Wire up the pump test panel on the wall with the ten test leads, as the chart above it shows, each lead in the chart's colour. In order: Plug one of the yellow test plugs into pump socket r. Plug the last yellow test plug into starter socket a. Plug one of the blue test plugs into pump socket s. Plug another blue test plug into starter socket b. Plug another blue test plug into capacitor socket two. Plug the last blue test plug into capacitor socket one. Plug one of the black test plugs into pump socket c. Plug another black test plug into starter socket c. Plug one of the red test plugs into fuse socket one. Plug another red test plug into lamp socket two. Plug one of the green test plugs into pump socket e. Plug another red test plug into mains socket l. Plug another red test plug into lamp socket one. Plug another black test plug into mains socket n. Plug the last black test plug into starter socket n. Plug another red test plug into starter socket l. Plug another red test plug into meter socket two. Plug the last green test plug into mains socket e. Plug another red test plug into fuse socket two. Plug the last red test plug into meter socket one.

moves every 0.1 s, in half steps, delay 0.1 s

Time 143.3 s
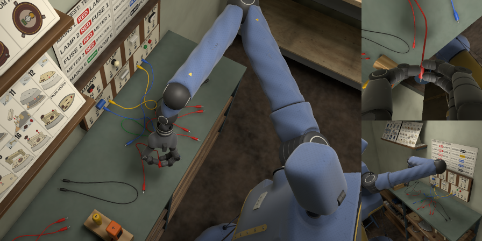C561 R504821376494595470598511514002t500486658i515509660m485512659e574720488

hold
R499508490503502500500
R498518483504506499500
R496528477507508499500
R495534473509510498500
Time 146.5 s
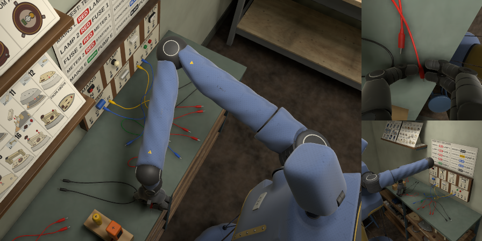C561 R497870350500600500598500480020t500478660i515520660m485520660e512739446

hold
R502494499
R502476499
R500458497
R500446497
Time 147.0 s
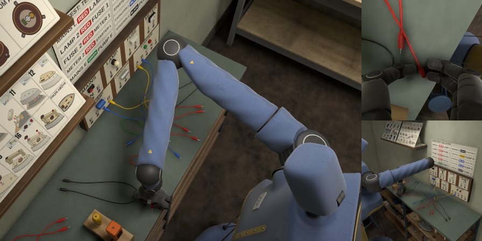C561 R497867350500600499598500480023t500477658i515522660m485522660e513736447

R503446497
R502450496
R500462497
R499478498e507478502
R502492499e504492502
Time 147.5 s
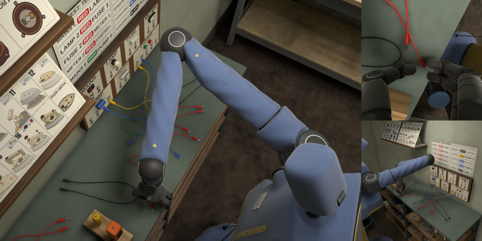C561 R497856350500600499598500480023t500477658i515522660m485522660e515727447

hold
hold
R494486511500506500500
R487476525500510500500
R480468541500514500500
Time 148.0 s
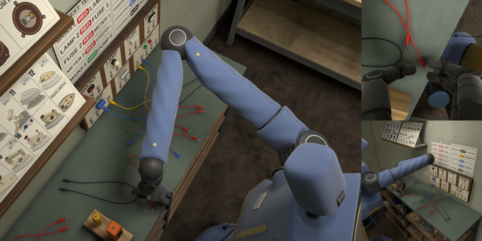C561 R496854352500600500597500477023t500477658i515522660m485522660e518726450

R477468552498518501500
R469472564500522503500
R462476575501524502500e555490551
R456482589500528500500e560494554
R451486599500534500500e562498552
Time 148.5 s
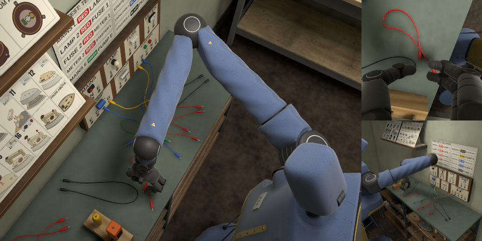C561 R488847369499600499591501459023t500477658i515522660m485522660e532722463

R450492604500536500500
R449496606501536502500
R449498603503534500500
R451500599503532500500e534508526
R456502589503530500500e527508522
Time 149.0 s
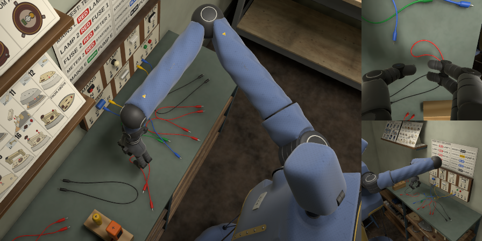C561 R474846397500600499574500433023t500477658i515522660m485522660e544724473

R461504579503528500500e520510517
R468514567503522500500
R475522554502518499500
R484530533502512499500
R492532515501506502500
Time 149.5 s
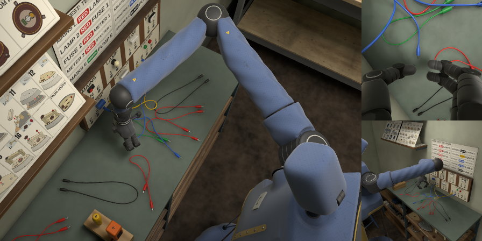C561 R465851416501600499558499418023t500477658i515522660m485522660e547728476

R497526503
R502518499
hold
hold
hold
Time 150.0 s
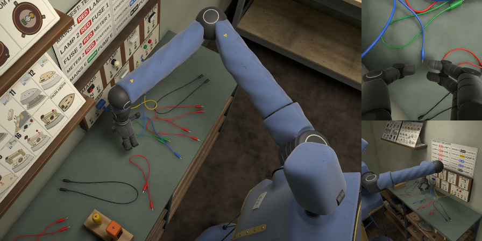C561 R464856417500600500557500418023t500477658i515522660m485522660e546731476

R508508501500498500500
R515520505502494499500
R522530510502492499500
R523530512501492502500e516514512
R522530510501492502500
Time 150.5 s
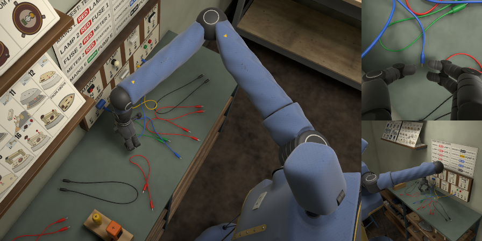C561 R467861419501600500560500420023t500477658i515522660m485522660e548734478

R519528507500494500500
R513530502500496500500
R507528502
R503522500
R502516499
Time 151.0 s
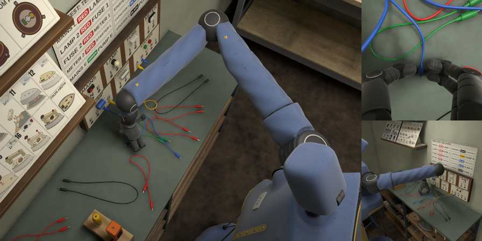C561 R471869421500600500564500423023t500477658i515522660m485522660e549738479

R500512497
R500506497
R500506497m500500501
Rt500501501
Ri500500501
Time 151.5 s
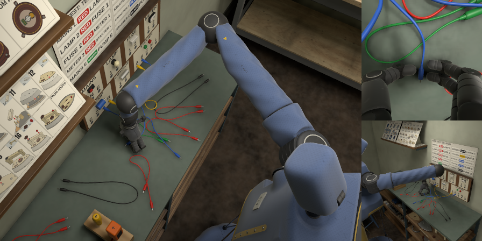C561 R471871421500600500563500423022t500477658i515521659m485522659e549739479

Rm500500501
hold
Ri500501502
hold
R499500496m500500502
R498498494
R498502494
R499506496t500499501m500500501
R502508496
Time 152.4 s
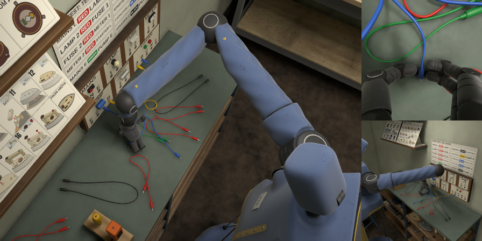C561 R470871421500600500563500423021t500478659i515521660m485521660e549739479

hold
Rm500501501
hold
Rt500504500i500497501m500496501
Rt500505500i500495500m500495500
hold
Rt500503500i500496500m500495500
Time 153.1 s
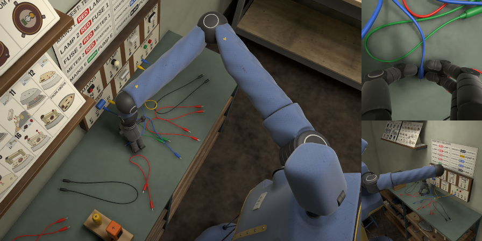C561 R470871420500600500563500423014t500481658i515518659m485517660e548739479

R502506499t500502501i500496501m500496501
Rt500502501i500496501m500496501
Rt500503501i500496501m500496501
Rt500504501i500496501m500496501
Rt500498501i500496501m500501501
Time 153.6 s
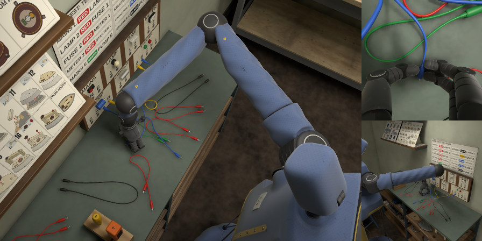C561 R470871421500600500563500423007t500484658i515513659m485513660e549739479

Rt500498500i500499500
Rt500503498i500498499m500497499
Rt500507497i500496498m500495498
R502504499t500510496i500493497m500492497
R502498499
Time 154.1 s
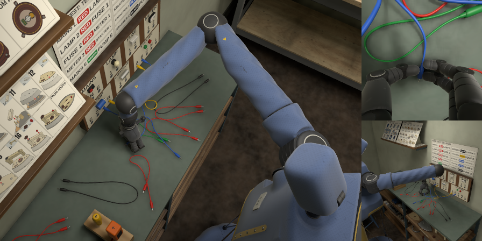C561 R470871420500600500563500423005t500485657i515511659m485512659e548739479

R502490499
R502482499e504486502
R500474497i500494497m500493497
R500466497t500505498i500496499m500495498
R502466496t500503499i500498499m500497499
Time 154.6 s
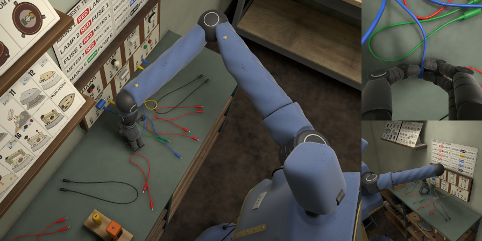C561 R470868421500600500563500423004t500485658i515511659m485511660e549736479

R502476499
hold
hold
Ri500497499
hold
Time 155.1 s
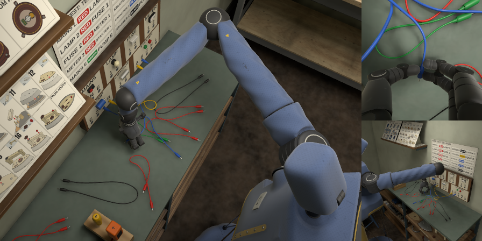C561 R470864421500600500563500423005t500485659i515512660m485512660e550735479

hold
hold
hold
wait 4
R500494497
R503478497
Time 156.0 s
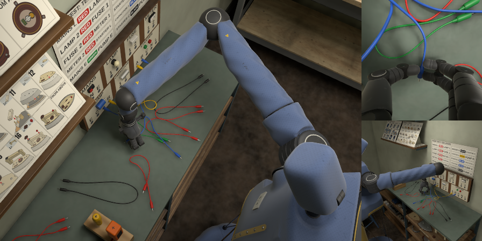C561 R470864421500600500563500423005t500485659i515512660m485512660e550735479

R506458500500502500500
R515444508501510502500
R529438518503518503500
R542434533505528506500e559472525
R549436547507538508500e576472532
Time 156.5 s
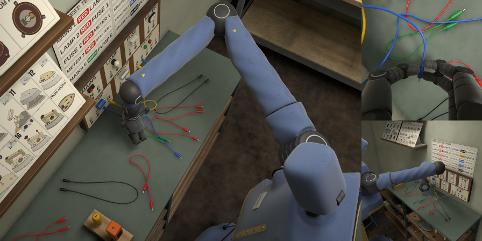C561 R476851425497600503553504415005t500485659i515512660m485512660e560728484

R552450572508552509500e588484537
R550468594509562511500e591500537
R545482609511568512500e590510536
R535486613512568514500e577512528
R518480612509562513500e567508522
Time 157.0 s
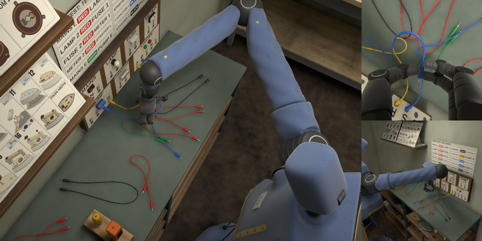C561 R487843451490599514499514401005t500485659i515512660m485512660e583727493

R495472607507554515500
R475478599508542512500
R463496583507530508500
R454514563504518505500
R454522548503508503500e472514495
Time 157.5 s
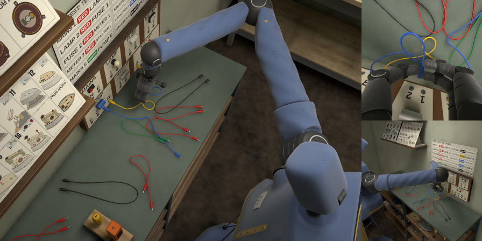C561 R481841475488597522464516408005t500485659i515512660m485512660e588729494

R461524531504502502500e471510494
R469522522e473510494
R476516513
R484508506
R493502501
